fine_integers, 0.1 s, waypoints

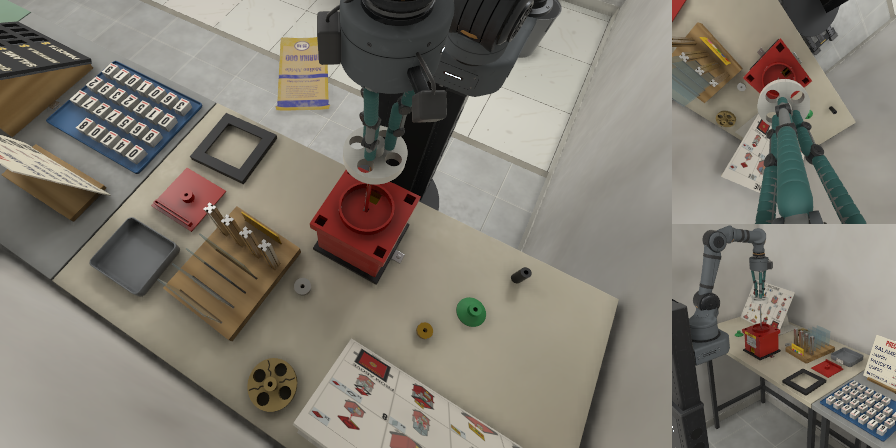R 463 82 350, -1 0 -100, -100 -2 1, 22. Base. Camera 755 191 754, -35 -21 -91, -50 86 -1
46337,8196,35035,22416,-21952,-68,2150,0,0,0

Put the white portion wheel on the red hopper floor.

46438,8361,34336,22429,-22006,-63,38,1,28,1
